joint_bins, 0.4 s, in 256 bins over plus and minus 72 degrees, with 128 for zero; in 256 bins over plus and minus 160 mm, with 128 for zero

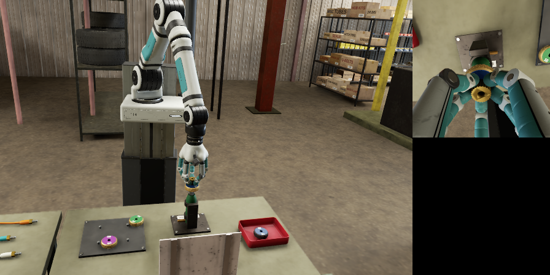R joints -26 31 118 -1 30 170, 472 202 200, 0 0 -100, -80 -60 0, 21, tips 0 -19 147, 18 -6 146, 11 15 146, -11 15 147, -18 -6 147. Torso joints 892. Base. Camera 1567 128 786, -93 10 -35, 8 99 6

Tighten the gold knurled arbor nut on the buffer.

128 128 128 128 128 124 35 128 119 132 139 124 134 136 137 134 122 140 135 116 124 134 128 128 128 128
